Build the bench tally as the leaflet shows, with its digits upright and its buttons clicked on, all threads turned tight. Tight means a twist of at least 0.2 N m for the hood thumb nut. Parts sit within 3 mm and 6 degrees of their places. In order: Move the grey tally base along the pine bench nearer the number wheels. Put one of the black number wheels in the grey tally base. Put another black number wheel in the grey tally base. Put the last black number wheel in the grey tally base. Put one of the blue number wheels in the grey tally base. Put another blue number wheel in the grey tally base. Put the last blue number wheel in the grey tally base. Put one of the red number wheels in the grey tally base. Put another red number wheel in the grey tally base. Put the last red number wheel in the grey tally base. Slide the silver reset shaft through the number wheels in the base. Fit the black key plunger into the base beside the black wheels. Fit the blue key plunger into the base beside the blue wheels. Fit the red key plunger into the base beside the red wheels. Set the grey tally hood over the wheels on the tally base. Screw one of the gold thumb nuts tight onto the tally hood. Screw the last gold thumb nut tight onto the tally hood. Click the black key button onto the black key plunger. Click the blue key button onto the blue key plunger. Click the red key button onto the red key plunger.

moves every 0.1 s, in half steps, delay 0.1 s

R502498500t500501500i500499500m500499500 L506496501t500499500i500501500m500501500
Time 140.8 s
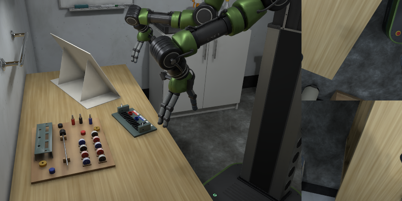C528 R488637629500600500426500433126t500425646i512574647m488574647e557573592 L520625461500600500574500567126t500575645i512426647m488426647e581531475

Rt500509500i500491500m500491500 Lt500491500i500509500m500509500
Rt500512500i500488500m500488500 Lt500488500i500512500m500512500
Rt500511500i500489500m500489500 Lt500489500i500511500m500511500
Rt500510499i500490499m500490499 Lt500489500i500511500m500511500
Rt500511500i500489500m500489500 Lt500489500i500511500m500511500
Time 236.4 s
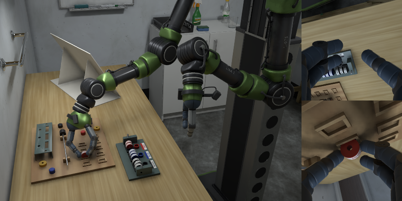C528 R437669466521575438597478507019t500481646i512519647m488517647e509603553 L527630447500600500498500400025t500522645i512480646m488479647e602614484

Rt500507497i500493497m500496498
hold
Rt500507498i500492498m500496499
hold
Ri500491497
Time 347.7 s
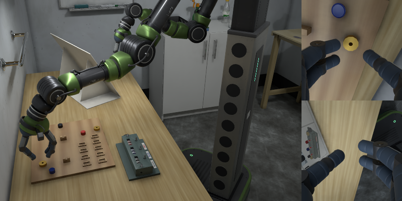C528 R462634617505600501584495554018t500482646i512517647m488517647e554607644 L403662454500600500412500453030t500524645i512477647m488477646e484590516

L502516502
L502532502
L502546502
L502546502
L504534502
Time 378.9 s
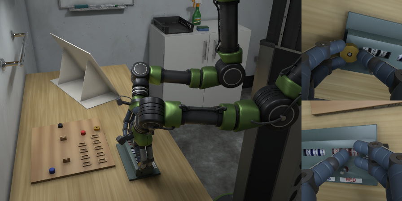C528 R476662484472591468464521591005t500488646i512511647m488510646e572612520 L490663445500600500463500593014t500515644i512483646m488486646e582603433

hold
hold
hold
Li500520491
L498498499500504500500
L498498499500524500500
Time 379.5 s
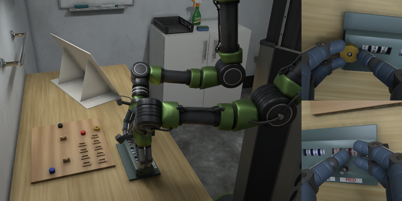C528 R476662484472591468464521591005t500488646i512511647m488510646e572612520 L490663446500600500468500595014t500515644i512483646m488486646e581602433

L498498499498546499500
L498498499498562499500
L498498499500568500500
L496498499500552500500
L496498499
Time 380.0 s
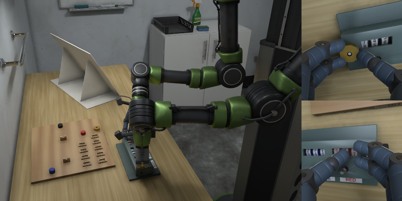C528 R476662484472591468464521591005t500488646i512511647m488510646e572612520 L490663445500600500503500600013t500515644i512483646m488486646e575598433

Lt500478490i500521491m500514494
hold
hold
hold
L499500502500500500500
hold
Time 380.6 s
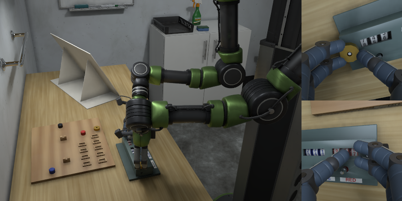C528 R476662484472591468464521591005t500488646i512511647m488510646e572612520 L490663445500600500508500600013t500515644i512483646m488486646e574598433

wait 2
L498500499t500487495i500513495m500509497
L496500499t500498499i500502499m500502499
L494498498t500501500i500499500m500499500
L494498498500502500500t500502500i500498500m500497500
Lt500503500i500497500m500496500
L498500501t500504500i500496500m500494500
Lt500505500m500494500
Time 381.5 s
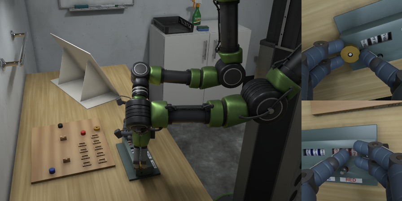C528 R476662484472591468464521591005t500488646i512511647m488510646e572612520 L489663445500600500508500600021t500519645i512480646m488482646e573597433

Lm500494500
Lt500503501m500497500
Lm500499500
hold
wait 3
R501516504 L500500500500488500500
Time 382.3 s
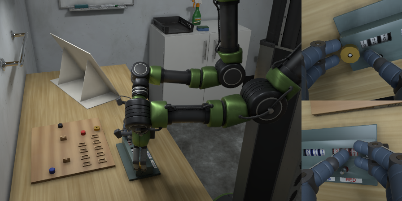C528 R476662484472591468464521591005t500488646i512511647m488510646e572612520 L489663445500600500509500600031t500524646i512477647m488476646e573597433

R501514504 L500500500500478500500
L500498500500480500500
R501512502 L499498502
hold
L501500502
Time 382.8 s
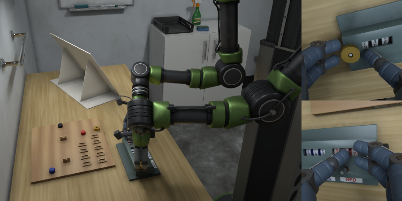C528 R477662484472591468464521591006t500488646i512511647m488511646e572612520 L489663445500600500499500600031t500524646i512477647m488476646e575598433

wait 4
Lt500491500i500508500m500507500
L499500502498498499500t500489500i500511500m500511500
Lt500498500i500504500m500505501
Lt500494497i500505498m500504499
L501500502500500500500t500485493i500511495m500509496
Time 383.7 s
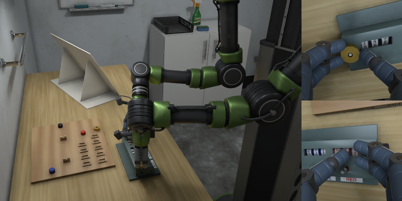C528 R477662484472591468464521591006t500488646i512511647m488511646e572612520 L489663445500600500498500600018t500518646i512483647m488483647e575599433

L501500502500504500500t500479490i500516494m500514494
L502498501500520500500
L502498501500540500500t500481491i500515494m500514494
L502498501500556500500t500481492
L500498500500560500500t500479491i500518493m500516494
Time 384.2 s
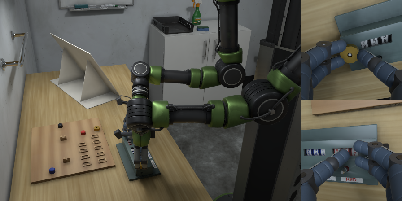C528 R477662484472591468464521591006t500488646i512511647m488511646e572612520 L490663445500600500510500599014t500516644i512484646m488484646e573597433

L500498500500546500500t500478489i500519492m500516493
Lm500516494
hold
hold
hold
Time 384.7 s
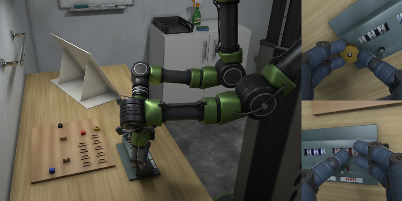C528 R477662484472591468464521591006t500488646i512511647m488511647e572612520 L490663445500600500533500594014t500516644i512484646m488485646e569594433

hold
Lt500488495i500510496m500508497
Lt500501500i500501500m500501500
Lt500501500i500499500m500499500
Lt500502500i500498500m500497500
Lt500503500i500497500m500496500
Li500497500m500496500
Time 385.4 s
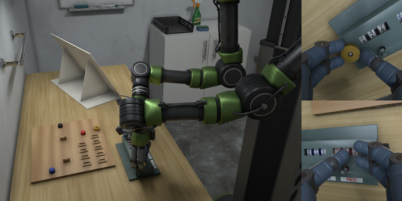C528 R477662484472591468464521591006t500488646i512511647m488511647e572612520 L490663445500600500534500594021t500520645i512481647m488482646e569594433

Lt500502500i500497500
Li500497500m500498500
Lt500502500m500498500
hold
Lt500502501
Rm500534506 Lm500499501
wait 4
R501506504 L499494502
R501498504 L499488502
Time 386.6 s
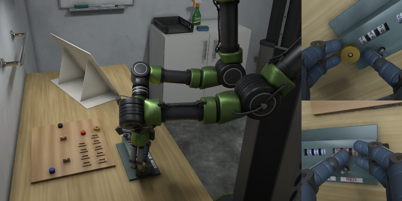C528 R477662484472591468464521591006t500488646i512511647m488511647e572612520 L490663445500600500534500594030t500524646i512477647m488477647e569594433

R501488504 L501476502
R498478506t500496500i500504500m500534503 L502464501
R486468513502506499500t500488500i500512500m500540499 L502454501
R469462521504512495500m500533497 L500454500
R443466540508526486500m500497497 L502466501
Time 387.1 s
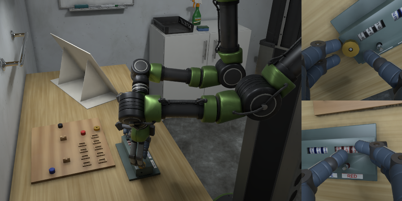C528 R476659485473591469465521591027t500484646i512515647m488541652e572612520 L490658445500600499534501594030t500524646i512477647m488477647e570595433

R417472560513538477500m500476498
R396484575519550470500m500473498
R386494582522558467500m500482498
R383510584522562465500 L502498501
R386524580522560465500m500496499
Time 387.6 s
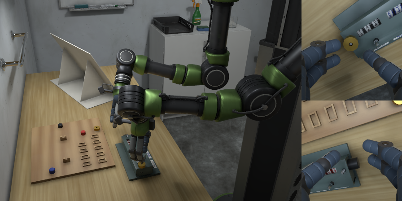C528 R457655498483598486498514599031t500476646i512523647m488526647e550614520 L489654445500600499534500594030t500524646i512477647m488477647e570595433

R405536567519552470500
R427538552515542475500
R456528531511526484500
R479514517506514493500
R494504507
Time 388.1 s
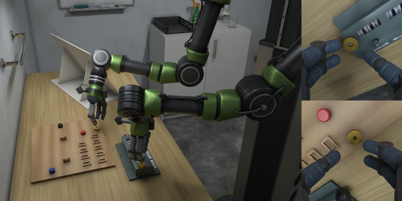C528 R441661510500600499530501596030t500476646i512523647m488523647e532611521 L489654445500600499534500594030t500524646i512477647m488477647e570595433

hold
hold
hold
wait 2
L504498499
L504496499
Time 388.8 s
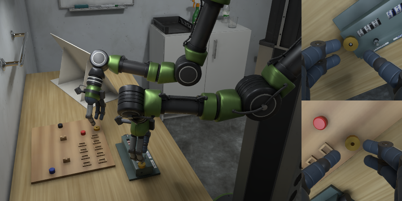C528 R441662511500600500531500595030t500476646i512523647m488523647e533611521 L489654445500600499534500594030t500524646i512477647m488477647e570595433

hold
L504498499
hold
hold
R501516498 L477502500495524524500t500491500i500509500m500509500
R501532498 L452502499492548545500t500498499i500501499m500502499
